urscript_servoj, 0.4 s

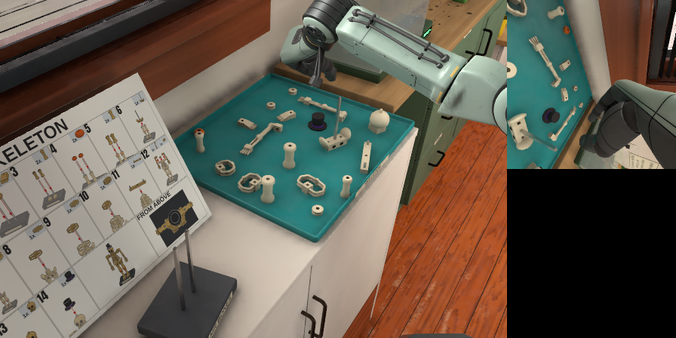R joints 8 1 102 -36 -70 -14, 529 -212 163, -23 -65 -72, 97 -17 -15, 16, tips 19 31 149, 20 81 150, 8 53 90, -13 49 80. Torso joints 776. Camera 165 718 694, 38 -68 -63, -87 -49 0
servoj([0.1448, 0.0132, 1.7734, -0.6362, -1.2262, -0.2401])
rq_move(219)
set_thumb([0.019, 0.031, 0.149])
set_index([0.020, 0.081, 0.150])
set_middle([0.008, 0.053, 0.090])
set_ring([-0.013, 0.049, 0.080])
set_torso([0.776])

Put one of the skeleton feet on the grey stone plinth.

servoj([0.0925, 0.1844, 1.3746, -0.8951, -1.2048, 0.2041])
rq_move(218)
set_thumb([0.020, 0.031, 0.149])
set_middle([0.008, 0.053, 0.089])
set_ring([-0.013, 0.049, 0.079])
